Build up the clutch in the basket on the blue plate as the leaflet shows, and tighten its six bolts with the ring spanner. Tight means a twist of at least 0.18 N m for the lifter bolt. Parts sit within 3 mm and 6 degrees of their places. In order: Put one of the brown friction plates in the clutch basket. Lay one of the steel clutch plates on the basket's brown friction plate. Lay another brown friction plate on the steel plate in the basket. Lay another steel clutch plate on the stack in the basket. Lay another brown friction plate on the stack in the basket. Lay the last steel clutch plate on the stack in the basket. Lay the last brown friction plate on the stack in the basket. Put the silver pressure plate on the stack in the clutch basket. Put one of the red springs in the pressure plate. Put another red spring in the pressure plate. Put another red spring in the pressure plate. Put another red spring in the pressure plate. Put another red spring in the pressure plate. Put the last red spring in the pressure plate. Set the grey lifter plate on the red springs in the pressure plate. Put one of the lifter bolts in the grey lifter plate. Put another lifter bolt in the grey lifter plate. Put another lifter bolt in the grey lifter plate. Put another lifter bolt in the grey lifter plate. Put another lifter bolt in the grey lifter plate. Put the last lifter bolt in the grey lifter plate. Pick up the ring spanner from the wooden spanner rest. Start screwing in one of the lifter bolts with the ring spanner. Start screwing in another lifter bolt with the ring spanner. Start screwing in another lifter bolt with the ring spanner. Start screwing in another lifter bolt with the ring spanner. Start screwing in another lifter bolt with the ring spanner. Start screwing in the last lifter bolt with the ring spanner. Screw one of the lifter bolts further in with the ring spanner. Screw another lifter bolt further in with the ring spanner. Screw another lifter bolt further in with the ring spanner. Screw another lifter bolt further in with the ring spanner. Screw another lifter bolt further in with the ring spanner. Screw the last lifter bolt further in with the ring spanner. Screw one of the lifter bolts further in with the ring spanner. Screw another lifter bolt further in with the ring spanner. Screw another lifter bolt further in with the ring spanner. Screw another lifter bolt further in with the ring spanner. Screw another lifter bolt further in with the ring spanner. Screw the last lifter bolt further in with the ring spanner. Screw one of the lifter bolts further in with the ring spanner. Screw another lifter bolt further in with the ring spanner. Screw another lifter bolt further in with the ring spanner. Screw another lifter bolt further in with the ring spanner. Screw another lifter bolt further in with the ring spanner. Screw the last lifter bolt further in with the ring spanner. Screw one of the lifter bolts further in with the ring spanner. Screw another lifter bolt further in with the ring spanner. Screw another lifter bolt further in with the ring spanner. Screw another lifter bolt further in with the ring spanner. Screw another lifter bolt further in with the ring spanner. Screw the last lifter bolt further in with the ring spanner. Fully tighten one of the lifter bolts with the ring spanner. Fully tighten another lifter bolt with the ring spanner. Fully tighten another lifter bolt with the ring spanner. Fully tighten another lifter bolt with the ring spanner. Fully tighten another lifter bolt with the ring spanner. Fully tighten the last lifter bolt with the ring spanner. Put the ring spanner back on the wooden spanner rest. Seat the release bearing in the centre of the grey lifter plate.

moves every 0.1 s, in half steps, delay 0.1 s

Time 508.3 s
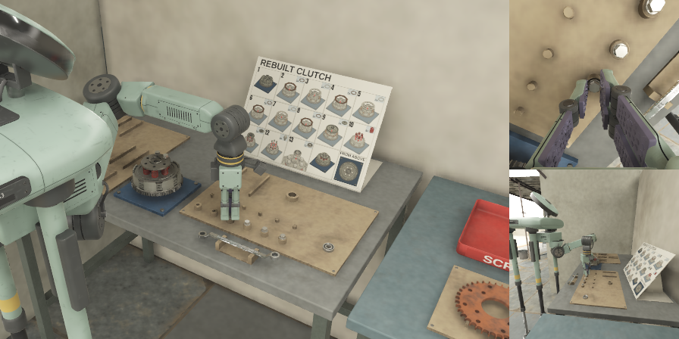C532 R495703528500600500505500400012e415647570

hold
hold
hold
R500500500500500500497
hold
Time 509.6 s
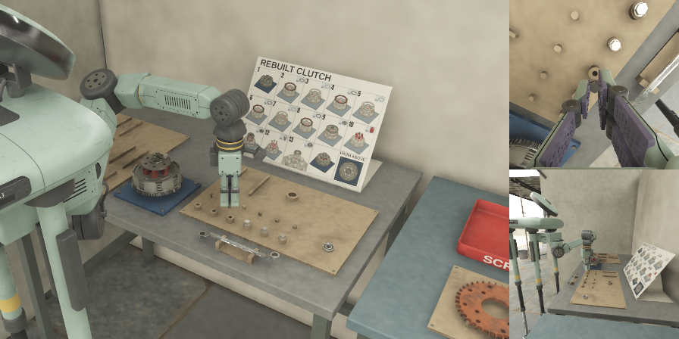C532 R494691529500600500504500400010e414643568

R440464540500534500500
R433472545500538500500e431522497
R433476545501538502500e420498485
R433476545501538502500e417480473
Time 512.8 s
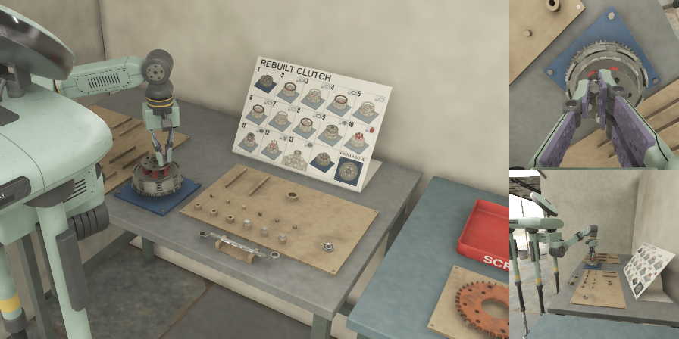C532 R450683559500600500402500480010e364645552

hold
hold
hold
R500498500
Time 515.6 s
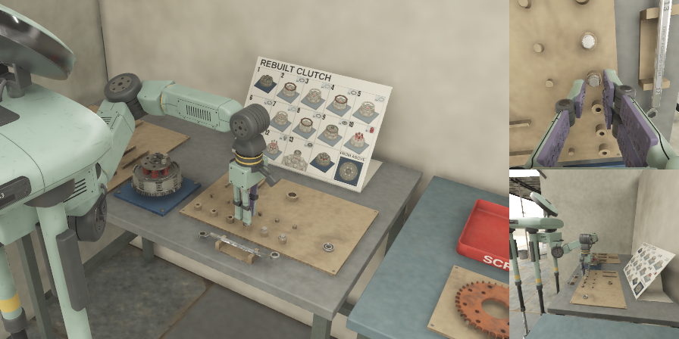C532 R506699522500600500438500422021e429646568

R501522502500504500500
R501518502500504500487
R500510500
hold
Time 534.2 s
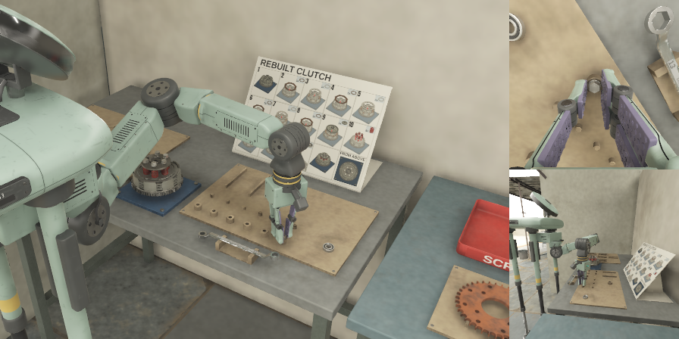C532 R528703509500600500409500459011e453645560

hold
hold
R500500500500500500497
hold
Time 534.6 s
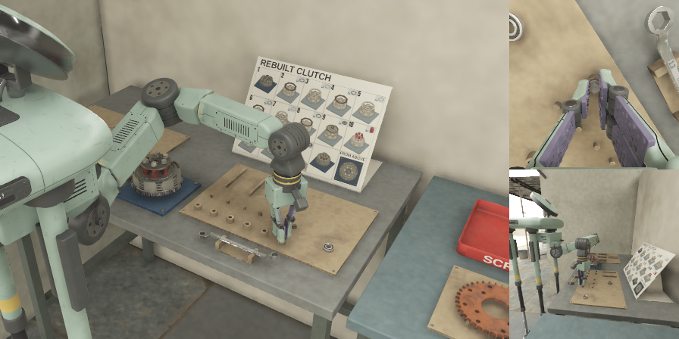C532 R528703509500600500409500459010e453645560

R500498500
R500484500
R498468501
R496444502
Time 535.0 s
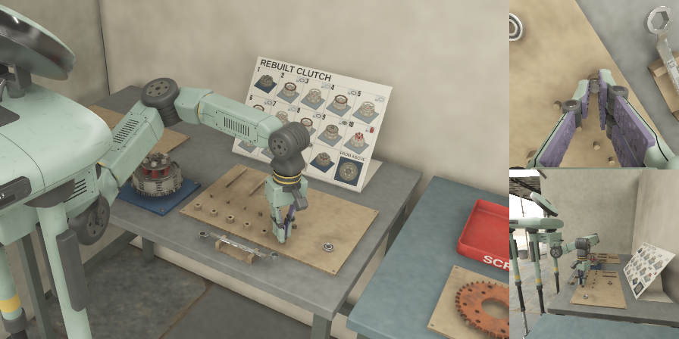C532 R528702509500600500409500459010e452644560

R491430505500502500500
R470434520500508500500
R444452536500512500500
R423470551498516501500
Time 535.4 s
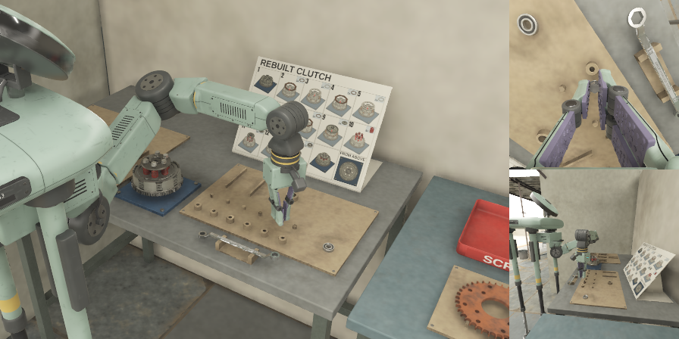C532 R525689511501600500408501461010e449639559

R409478558501518502500
R405486560501520502500
R403488561501520502500
R402486564498522501500
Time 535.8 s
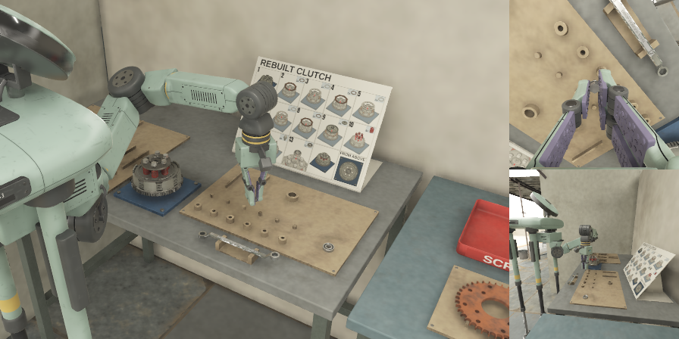C532 R508684522501600500404501473010e430641566

R403486561498522501500
R401486562501520502500e382506498
R401486562501520502500e380496485
R402484564501520502500e376490474
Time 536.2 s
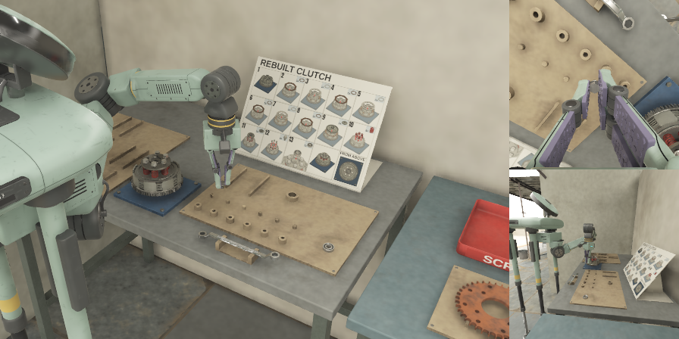C532 R488681535501600500401501487010e407646568

R402486564499522503500e380488463
R402486564499522503500e386492457
R405486560501520502500e396498455
R401488562501518502500e398498447
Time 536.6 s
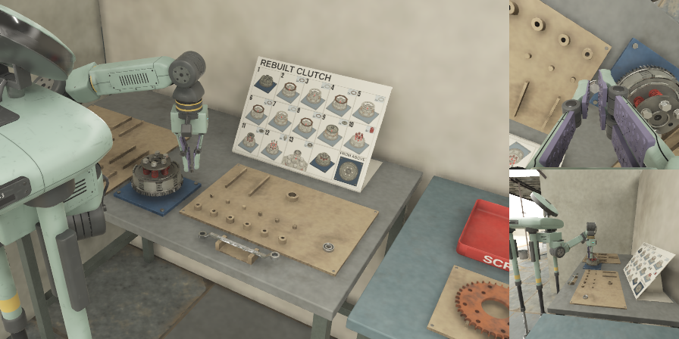C532 R468678547501600500400501502010e382644562

R405492560501518502500e408492439
R410494557501516502500e420492440
R422498549501512502500e436490445
R440504540501508502500e453500461
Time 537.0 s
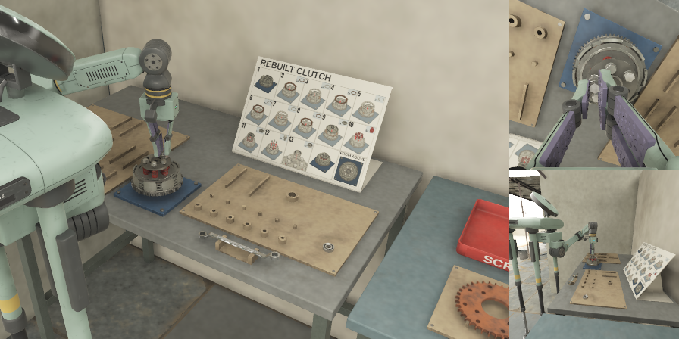C532 R446676561501600500401501516010e360643548

R455510530500506500500e469510475
R477516516e484506486
R492518506e492494488
R500512500501500502500
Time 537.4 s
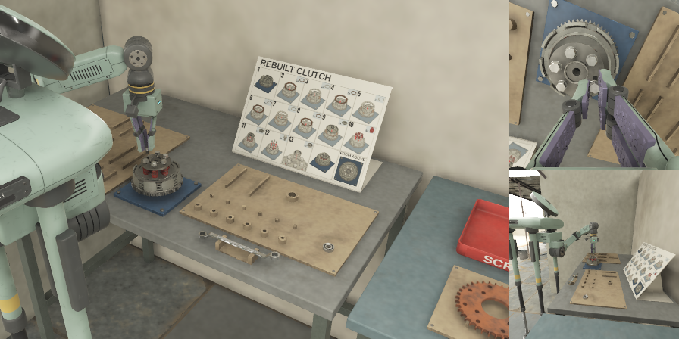C532 R438678566501600499402501519010e355644543

hold
hold
hold
R502504499
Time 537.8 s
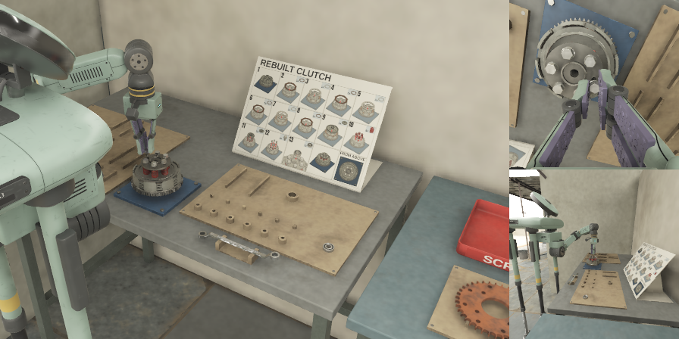C532 R438679566500600500402500519010e355644543

R502510499
R502514499
R500514500
R500512500
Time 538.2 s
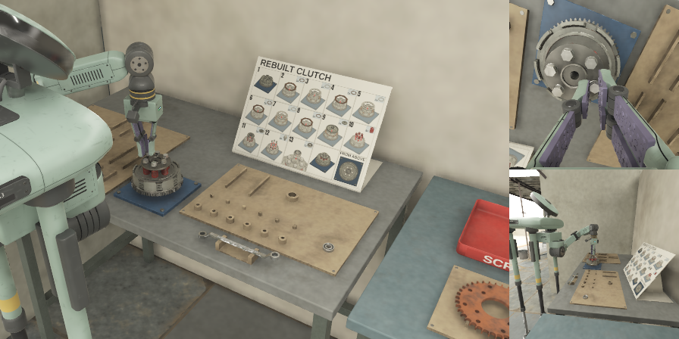C532 R439681566500600500402500519010e355645543

R500510500
hold
hold
R502500499500532500500e498496496
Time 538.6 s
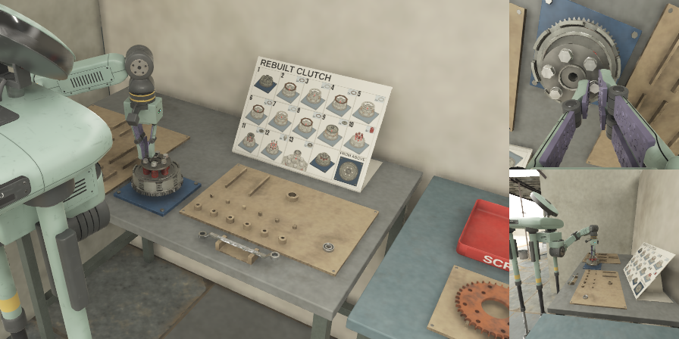C532 R438683566500600500402500519010e354645544

R500500500500562500500e499498498
R500500500500578500500e500508504
R500500500500574500500e500500500
R502500499500548500500
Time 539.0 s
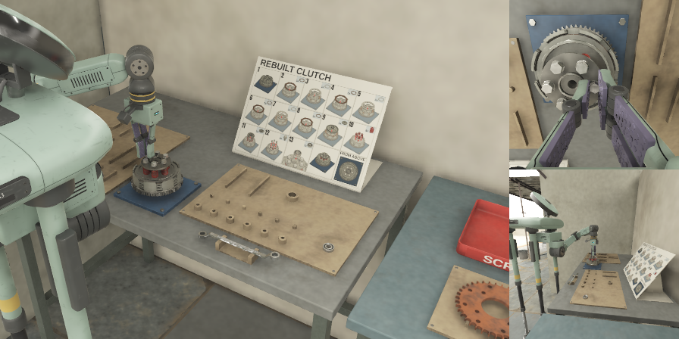C532 R438683566500600500418500557010e354646544

R502500499500518500508e500492496
hold
hold
hold
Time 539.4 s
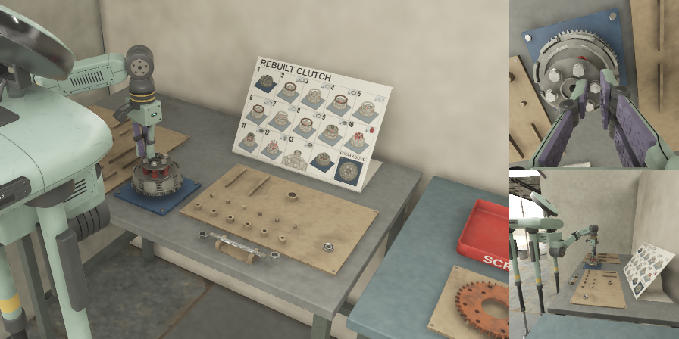C532 R439683566500600500427500569018e354645543

R498498501
R500484500
R501472497500500500504
R512474485500508500500
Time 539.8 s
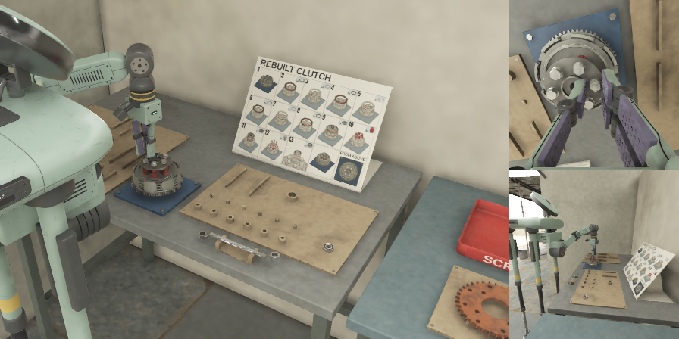C532 R439681566500600500427500569018e354644543

R526482468500518500500
R546492445500530500500e529488521
R559498427500540500500e542486530
R570504417500550500500e554488540
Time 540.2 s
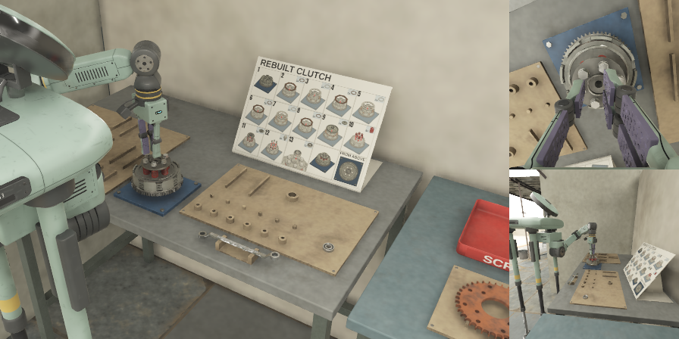C532 R447678555500600500442500581022e361641547

R572512413500556500500e564492546
R574522412499560498500e575498549
R572528413497564499500e586504553
R569532415497564499500e595506550
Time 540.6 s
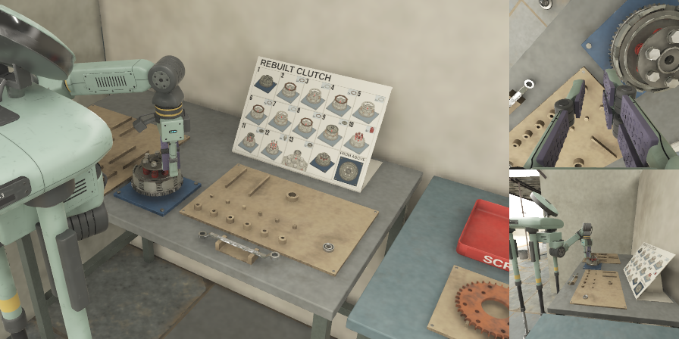C532 R460681540500600501474499597022e371639554

R571534414497566499500e606508549
R570532417499564498500e625534555
R567532421499562498500e634538546
R563532425499558498500e625524528
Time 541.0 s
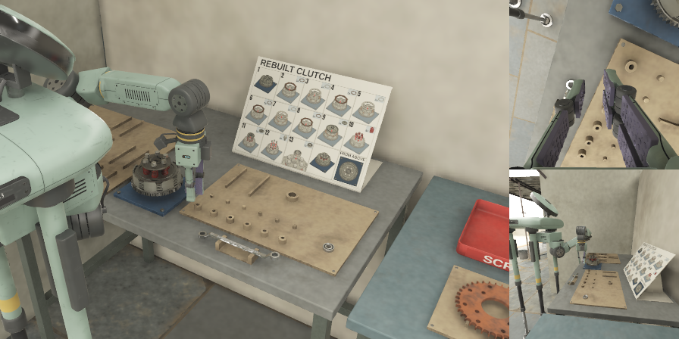C532 R474687522500600500521500598022e393642565

R551530438500548500500
R535536455499534498500
R522544473499520498500
R511538490499508498500
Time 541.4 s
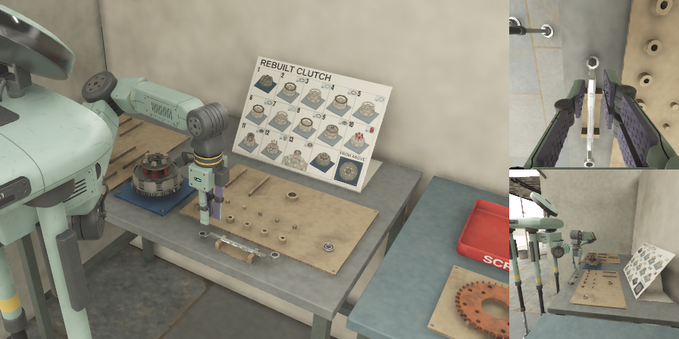C532 R484695511500600500550500587022e415645569

R504524498
R500512500
R500504500
R500500500500500500500
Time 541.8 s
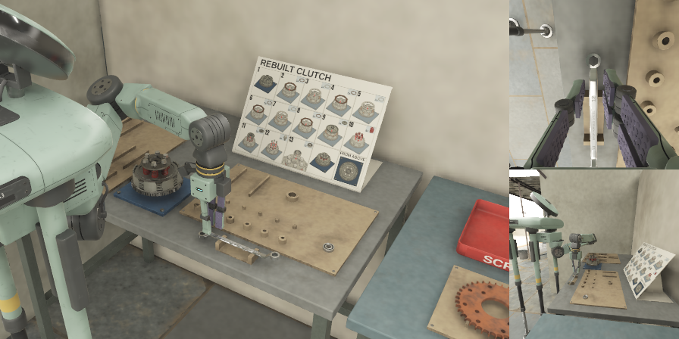C532 R485699510500600500551500586022e418648570

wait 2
R500506500
R500514500
R500522500
R499524498
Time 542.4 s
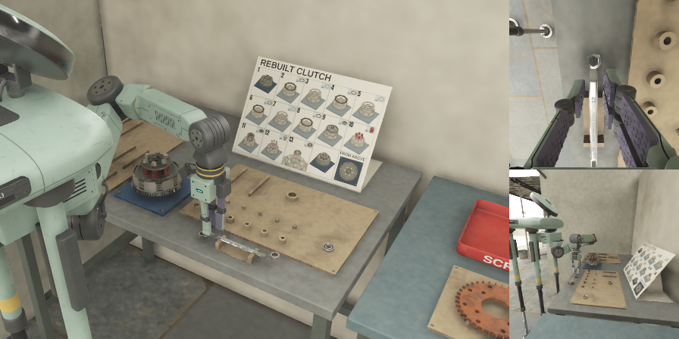C532 R485700510500600500551500586022e418649570

R499518498500498500500
R500512500
R500506500
hold
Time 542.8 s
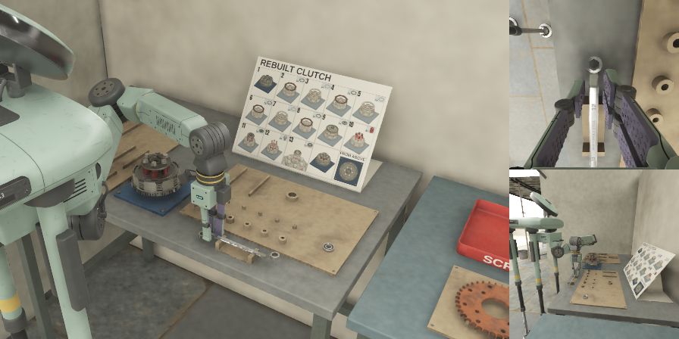C532 R485704510500600500551500586022e418650570

hold
R500500500500500500478
hold
hold
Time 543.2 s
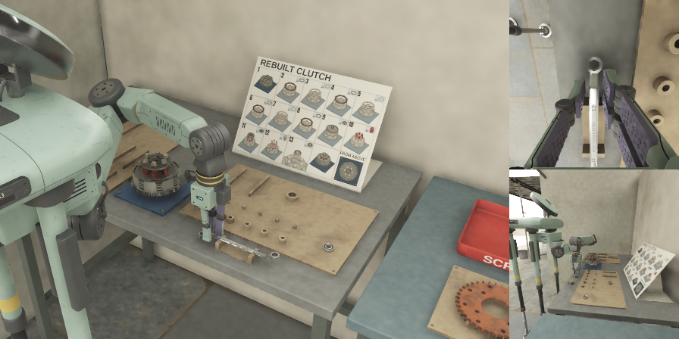C532 R484705510500600500551500586019e418651570

hold
hold
hold
hold
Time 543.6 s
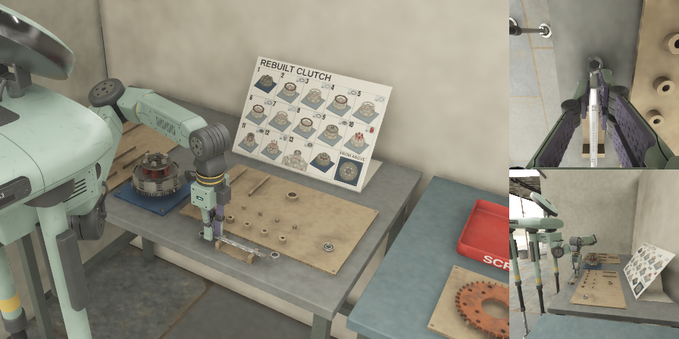C532 R485705510500600500551500586011e418651570

hold
hold
hold
R500488500
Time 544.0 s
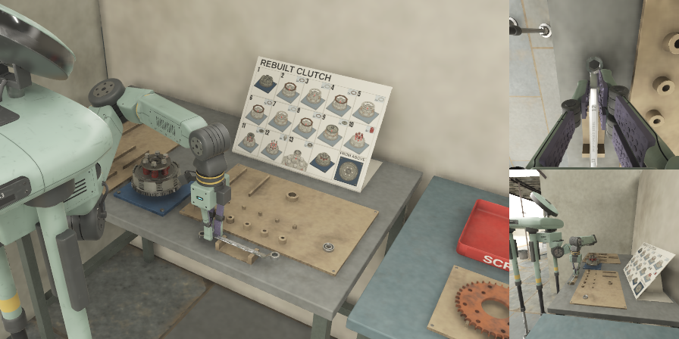C532 R485705510500600500551500586011e418651570

R500472500
R500446500e495472491
R500426500e496464488
R501408502500494500500e496456484
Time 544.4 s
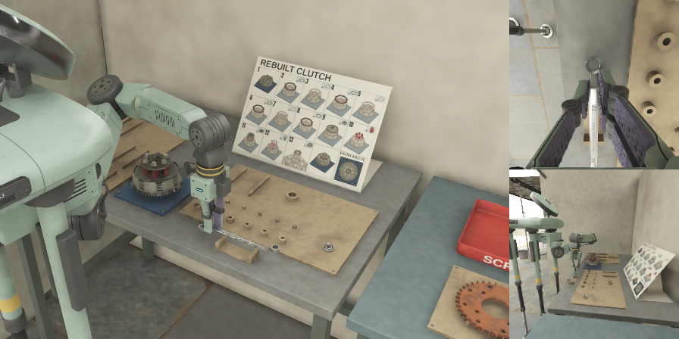C532 R484697510500600500551500586011e418648570

R502404504500486500500e499460485
R503416505500474500500e506476490
R504434507500462500500e505482493
R503460514498452501500
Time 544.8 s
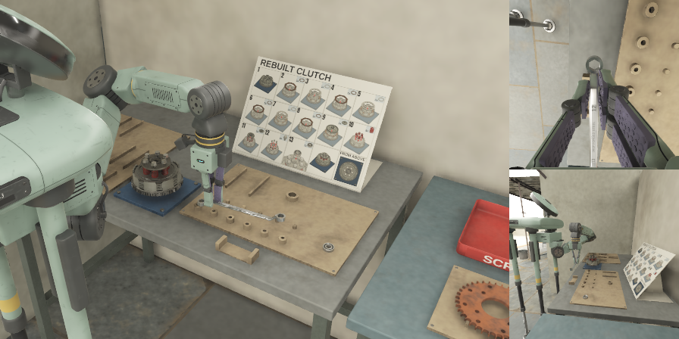C532 R485679511500600500539500592011e417640567

R498476521500440500500
R489492535500418500500
R484498547500398500500e434476485
R473500557499388498500e426488487
